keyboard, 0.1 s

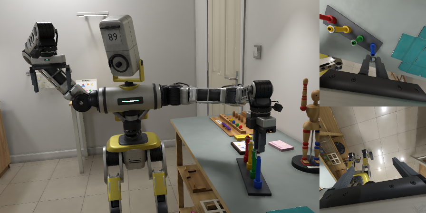R -414 162 1009, 0 100 0, -99 0 -13, 110. L 332 391 888, 0 100 0, 23 0 -97, 18. Base. Camera 559, -1 24 97, 100 5 0

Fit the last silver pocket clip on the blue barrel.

L> f9 x18
